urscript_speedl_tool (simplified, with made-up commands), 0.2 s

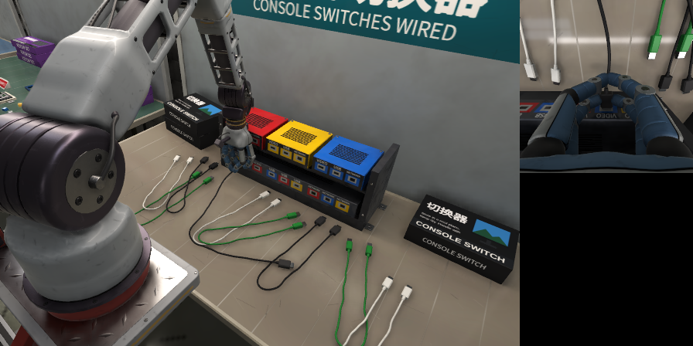R -59 608 862, 1 100 0, -82 1 58, 0, tips 18 -2 146, 18 7 147, -18 14 146, -18 -15 146. Base. Camera 1481, 1 59 80, 100 -2 0

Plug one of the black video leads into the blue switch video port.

speedl(in_tool([-0.015, 0.003, 0.001, 0.00, 0.00, 0.00]), a=5)
rq_move(255)
set_thumb([0.000, 0.000, 0.000])
set_index([0.000, 0.000, 0.000])
set_middle([0.000, 0.000, 0.000])
set_ring([0.000, 0.000, 0.000])
set_base([0.000, 0.000, 0.00])
